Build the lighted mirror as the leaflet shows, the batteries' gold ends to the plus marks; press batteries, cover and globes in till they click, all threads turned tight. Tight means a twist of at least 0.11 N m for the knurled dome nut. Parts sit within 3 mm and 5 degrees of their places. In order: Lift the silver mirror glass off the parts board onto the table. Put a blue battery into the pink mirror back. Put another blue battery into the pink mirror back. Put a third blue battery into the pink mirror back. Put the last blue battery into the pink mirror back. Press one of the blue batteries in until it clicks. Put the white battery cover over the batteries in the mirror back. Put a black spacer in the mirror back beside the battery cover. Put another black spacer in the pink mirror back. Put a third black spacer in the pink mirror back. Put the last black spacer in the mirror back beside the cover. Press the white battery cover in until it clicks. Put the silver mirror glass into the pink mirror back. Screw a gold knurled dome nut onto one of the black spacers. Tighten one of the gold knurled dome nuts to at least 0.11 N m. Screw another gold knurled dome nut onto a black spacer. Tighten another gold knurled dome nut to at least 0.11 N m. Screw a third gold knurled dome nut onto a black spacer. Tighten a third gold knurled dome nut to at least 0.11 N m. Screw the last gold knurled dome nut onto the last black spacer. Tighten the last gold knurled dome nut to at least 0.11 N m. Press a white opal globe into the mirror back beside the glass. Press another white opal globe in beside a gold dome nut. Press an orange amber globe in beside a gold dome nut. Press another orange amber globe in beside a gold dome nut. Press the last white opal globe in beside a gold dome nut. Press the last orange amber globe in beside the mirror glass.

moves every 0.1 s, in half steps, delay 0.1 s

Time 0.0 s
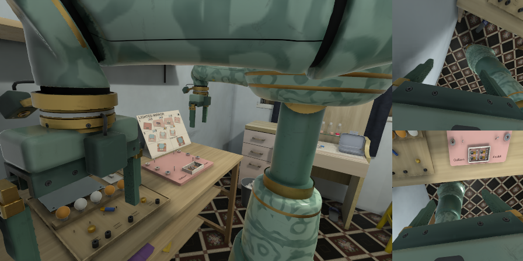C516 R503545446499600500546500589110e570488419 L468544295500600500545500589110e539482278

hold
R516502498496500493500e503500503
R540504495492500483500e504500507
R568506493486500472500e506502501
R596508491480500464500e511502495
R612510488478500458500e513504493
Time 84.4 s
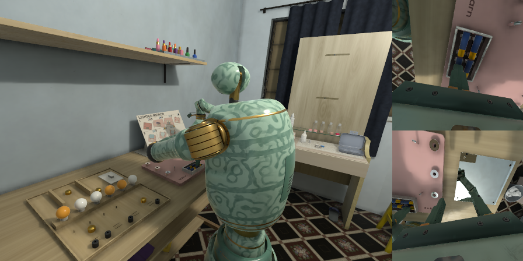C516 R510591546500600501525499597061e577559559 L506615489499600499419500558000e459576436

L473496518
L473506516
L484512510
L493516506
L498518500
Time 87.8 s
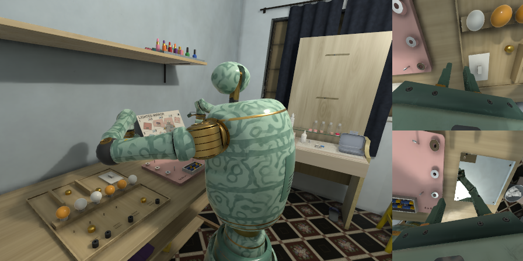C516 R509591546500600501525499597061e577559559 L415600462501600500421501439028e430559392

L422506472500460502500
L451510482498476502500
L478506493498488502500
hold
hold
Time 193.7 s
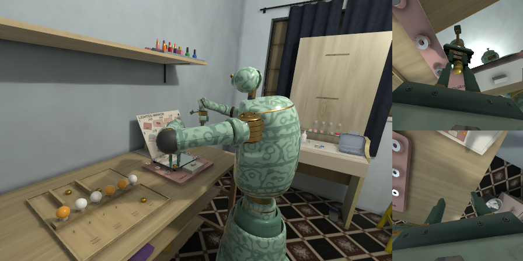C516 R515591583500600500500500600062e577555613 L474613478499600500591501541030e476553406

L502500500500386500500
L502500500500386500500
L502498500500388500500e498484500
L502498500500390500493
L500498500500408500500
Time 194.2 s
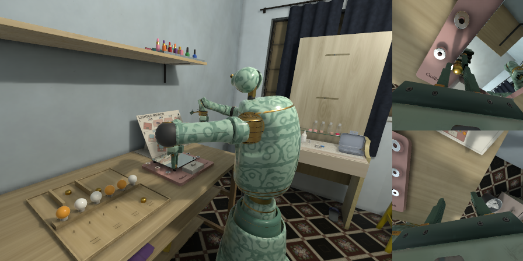C516 R515592583500600500500500600062e577555613 L474613478499600500511501599030e475547407

L500498500500438502493
L500498500500488502500
L500498500500536500500
L500498500500576500493
L500498500500600500500
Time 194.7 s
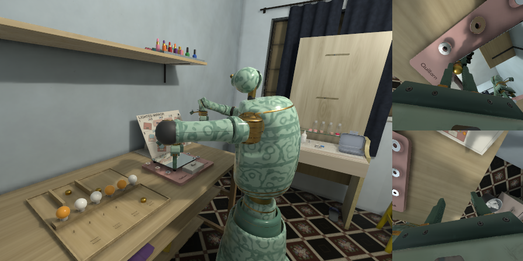C516 R515591583500600500500500600062e577555613 L474613478499600499494500600022e475545407

L500498500500612500500
L500498500500614500500
L500498500500614500500
L500498500500612500500
L500498498500612500500e505528497
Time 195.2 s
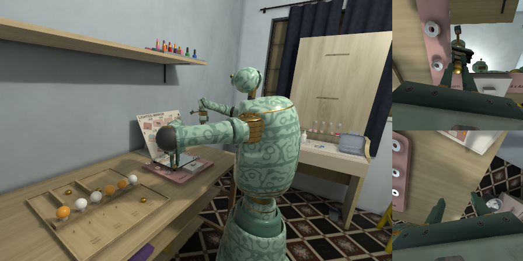C516 R515591583500600500500500600062e577555613 L474613478499600500582501557022e475550406

L500498498500614500500
L500498498500616500500
L500498498500612500500
L500498498500612500500
L500498498500614500500
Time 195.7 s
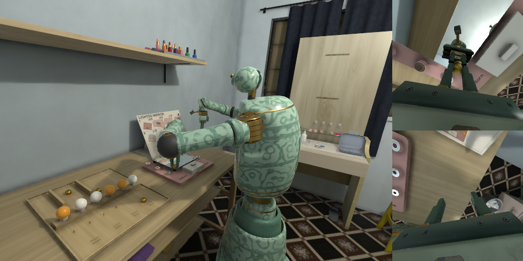C516 R515591583500600500500500600062e577555613 L474613478499600500591501458022e477557406

L500498498500614500500
L500498498498614500500e507528503
L500498498498614500500
L498498498500614500500
L498498498500612500500
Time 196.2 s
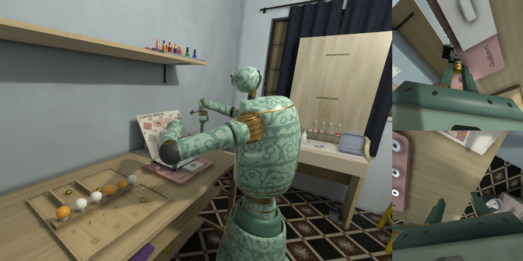C516 R515591583500600500500500600062e577555613 L474613478499600500510500400022e478563406

L498498498500614500500
L498498498500614502500
L498498498500614502500e509530504
L500498500500612500500
L500498500500612500500
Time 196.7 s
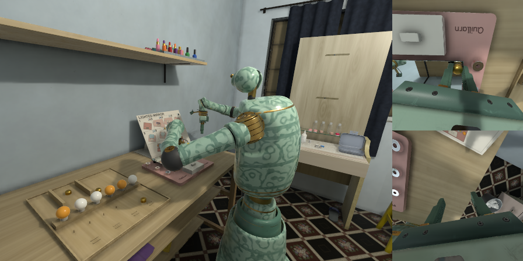C516 R515592583500600500500500600062e577555613 L474613478499600500425499433022e480570407

L500498500500614500500
L500498500500614500500e512532508
L500498500500612500500
L500498500500610500500
L500498500500590500500
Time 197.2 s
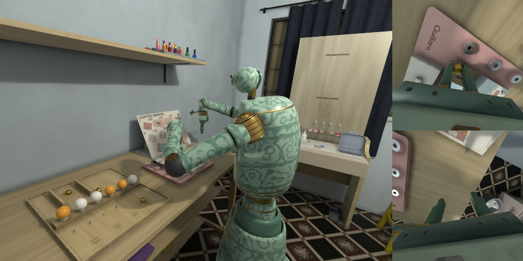C516 R515592583500600500500500600062e577555613 L474613478499600499408499540022e483577409

L500498500500566500500
L500498500500536500500
hold
hold
L500498500500476500510e500500500
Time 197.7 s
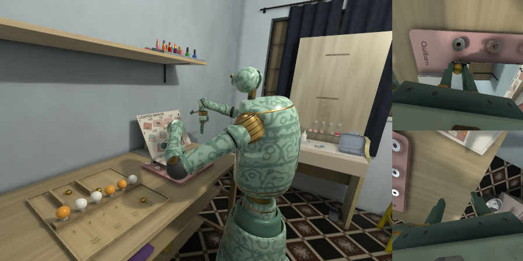C516 R515591583500600500500500600062e577555613 L474613478499600500432499573022e484581410

L500498500500450500508
L502500500502420500500
L502500500502398500500
L502498500500388500500
L502498500500386500500e488472492
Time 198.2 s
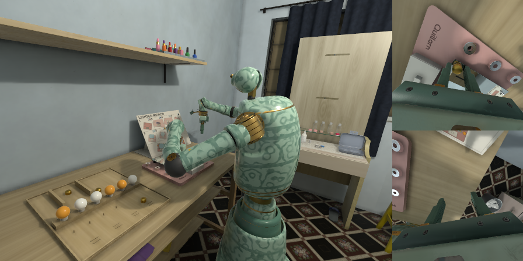C516 R515591583500600500500500600062e577555613 L474613478499600500404499528030e483577409

L500500500500388500500
L502500500500388500500
L500498498500386500500
L502498500500388500500e494478493
L500498500500386502500
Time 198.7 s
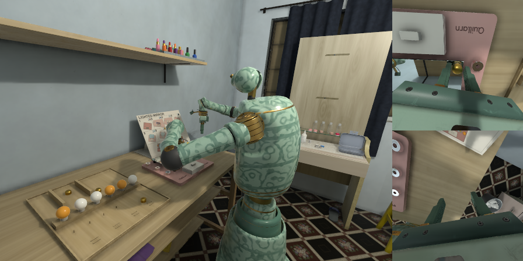C516 R515591583500600500500500600062e577555613 L474613478499600499435499424030e480569407

L502498500500386502500
L502498500502386500500
L500498500502388500500
L500498500500388500500
L502498500500386500500
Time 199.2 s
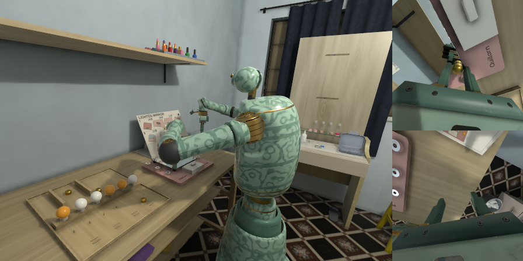C516 R515591583500600500500500600062e577555613 L474613478499600500532501405030e478563406

L502500500500388500500e496482499
L500500500500386500500
L500498500500388500500
L502498500500388500500
L502498500500388500500
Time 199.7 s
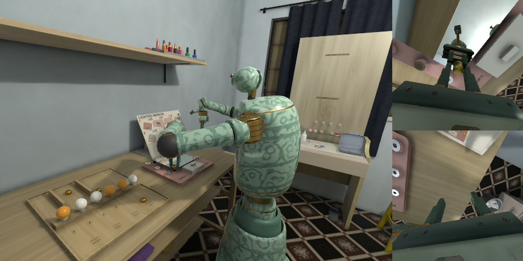C516 R515591583500600500500500600062e577555613 L474613478499600500598501480030e477556406

L500498500500386500500
L500498500500386500500
L502498500502386500500e498484500
L502498500502388500500
L502500500500388500500
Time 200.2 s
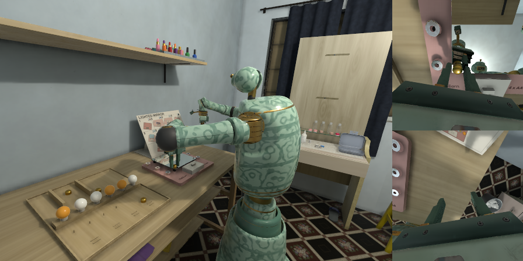C516 R515592583500600500500500600062e577555613 L474613478499600500574501567030e476550406

L500498500500386500500
L500498500500390500493
L502498500500410500500
L502500500500438500493
L502500500500488500500
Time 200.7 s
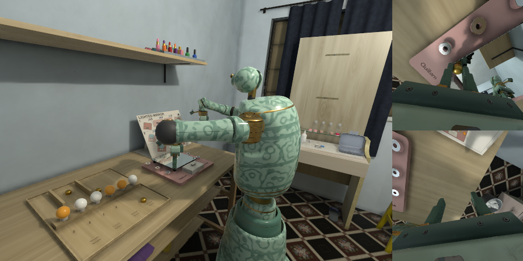C516 R515591583500600500500500600062e577555613 L474613478499600499480500598022e475545407

L502500500500536500500
L502500500500578500493
L502500500500602500500
L502500500500610500500
L502500500500614500500e503530495
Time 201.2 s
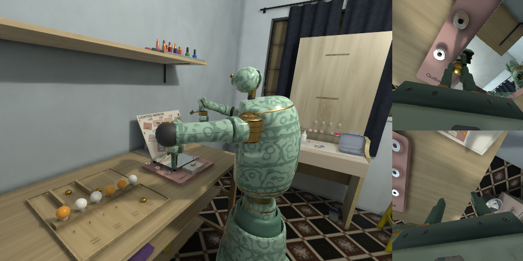C516 R515592583500600500500500600062e577555613 L474613478499600500523501597022e475547407

L502500500500612500500
L502500500500614498500
L502500500500612498500
L500500498500614500500
L500498498500612500500
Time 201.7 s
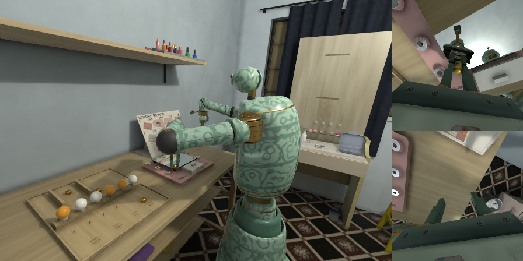C516 R515591583500600500500500600062e577555613 L474613478499600500598501519022e476553406

L500498498500614500500
L500498498500614500500
L500498498500614500500e506528501
L500498498500612500500
L500498498500614500500
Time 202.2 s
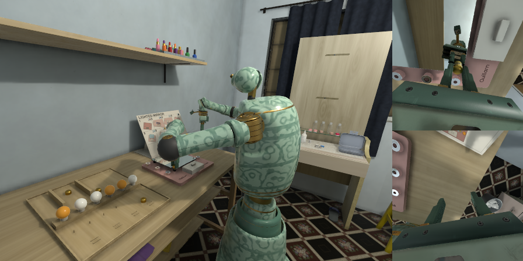C516 R515591583500600500500500600062e577555613 L474613478499600500566501425022e477559406

L498498498500612500500
L498498498500614500500
L498498498500612502500
L498498498500614502500e509530504
L498498500500614502500
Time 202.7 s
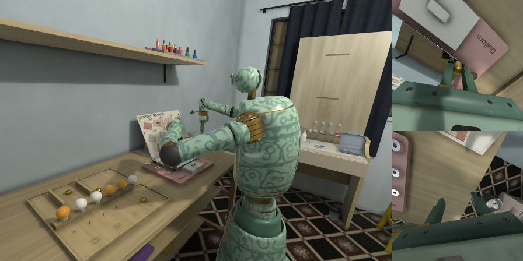C516 R515591583500600500500500600062e577555613 L474613478500600500479500402022e479565406

L498498500500614502500
L498498500500612500500
L498498500500614500500
L500498500500612500500e511532506
L500498500502612500500
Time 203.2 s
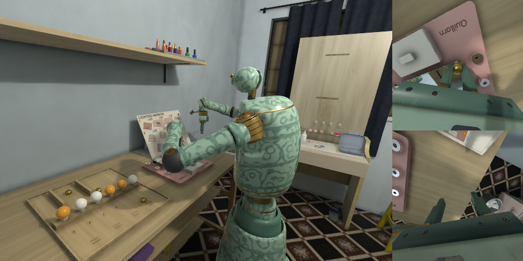C516 R515591583500600500500500600062e577555613 L474613478499600499402499479022e481572407

L500498500502614500500
L500498500500610500500
L500498500500590500500
L500498500500566500500e512522510
L500498500500536500500
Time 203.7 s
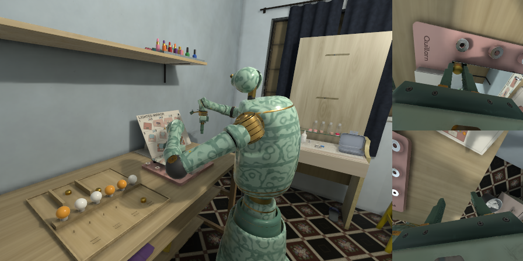C516 R515591583500600500500500600062e577555613 L474613478499600500425499566022e484579409

hold
hold
hold
L500498500500478500510
L500500500500452500508
